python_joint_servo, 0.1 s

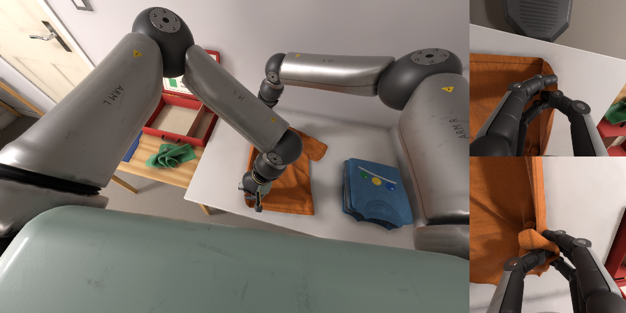R joints 94 12 -112 75 -63 12 70, 593 -21 72, 0 15 -99, 7 99 15, 0, tips 0 -1 141, 23 0 143, 0 16 149, -23 -2 142. L joints 101 -7 -115 114 -70 4 118, 322 -21 63, 0 16 -99, 1 99 16, 0, tips 0 -1 141, 23 6 141, 0 -15 149, -23 4 142. Torso joints 739. Base. Camera 122 7 649, 50 6 -86, 12 -99 0
right.servo_j([1.641, 0.204, -1.948, 1.308, -1.098, 0.217, 1.215])
right.gripper.move(0.000)
right.move_thumb(0.000, -0.001, 0.141)
right.move_index(0.023, 0.000, 0.143)
right.move_middle(0.000, 0.016, 0.149)
right.move_ring(-0.023, -0.002, 0.142)
left.servo_j([1.755, -0.125, -2.002, 1.993, -1.222, 0.064, 2.058])
left.gripper.move(0.000)
left.move_thumb(0.000, -0.001, 0.141)
left.move_index(0.023, 0.006, 0.141)
left.move_middle(0.000, -0.015, 0.149)
left.move_ring(-0.023, 0.004, 0.142)
torso.move(0.739)
base.move(0.000, 0.000, 0.000)

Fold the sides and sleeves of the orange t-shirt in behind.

right.servo_j([1.632, 0.078, -1.971, 1.193, -1.147, 0.228, 1.234])
right.move_thumb(0.000, 0.012, 0.133)
right.move_index(0.023, -0.002, 0.142)
right.move_middle(0.000, -0.005, 0.141)
right.move_ring(-0.023, -0.004, 0.141)
left.servo_j([1.744, -0.010, -2.021, 2.084, -1.170, -0.020, 2.029])
left.move_thumb(0.000, -0.013, 0.134)
left.move_middle(0.000, 0.007, 0.140)
left.move_ring(-0.023, 0.005, 0.141)
